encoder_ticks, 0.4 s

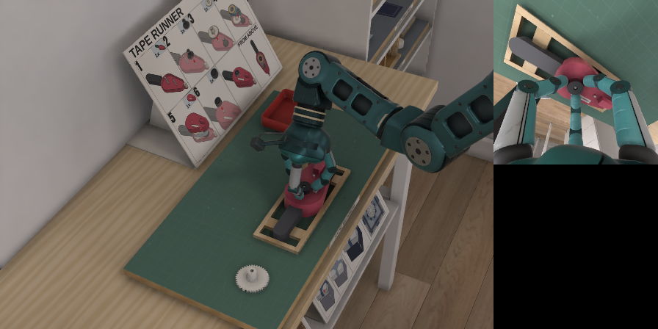R joints 4 25 72 39 -111 75, 498 32 75, 0 0 -100, 34 -94 0, 30, tips 0 -24 152, 20 11 152, -20 12 152. Torso joints 766. Camera -172 821 1098, 53 -50 -68, -71 -70 -3
2099,2338,2864,2488,785,2903,30,0,-24,152,20,11,152,-20,12,152,766

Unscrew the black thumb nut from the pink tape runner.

2111,2263,2984,2505,954,3183,34,0,-24,152,22,13,152,-22,13,152,766
